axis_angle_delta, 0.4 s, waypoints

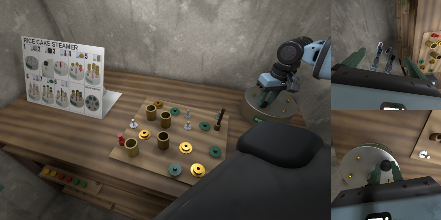R 317 -635 114, 0 0 -100, 48 88 0, 29. L 376 163 291, 0 0 -100, 27 -96 0, 110. Base. Head -36 45. Camera 170 -48 536, 57 -42 -71, -59 -81 0

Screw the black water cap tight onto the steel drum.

right position: 0.0 0.0 -0.6; rotation: 0.00 0.00 -1.00 17.5; gripper: 1.9
left position: 0.0 -0.1 0.0; rotation: -0.01 -0.17 -0.99 0.9
base: 0.0 0.0 0.0
head: 0.7 -0.2
